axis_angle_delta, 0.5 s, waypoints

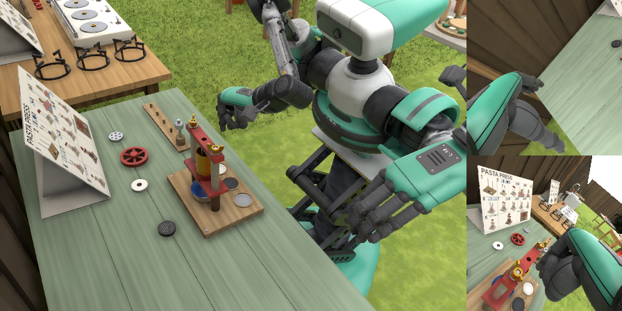R 487 -36 1065, 16 -27 -95, 27 -91 31, 0, tips 21 43 81, 18 42 122, 6 43 74, -10 40 66, -23 39 59. L 459 399 1185, 0 0 -100, -95 30 0, 96, tips 15 12 123, 21 -106 124, 4 -106 125, -13 -107 122, -28 -104 102. Base. Camera 836 561 1592, -40 -63 -67, -86 51 3

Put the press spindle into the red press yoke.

right position: -0.3 -8.5 2.7; rotation: 0.16 0.14 0.98 20.4; thumb: 0.1 0.1 0.0; index: -0.1 0.6 0.2; middle: 0.0 -0.1 0.1; ring: 0.0 0.0 0.0; little: 0.0 0.0 0.0
left position: 0.0 -0.1 0.0; rotation: 1.00 -0.04 -0.07 0.5
base: 0.0 0.0 0.1
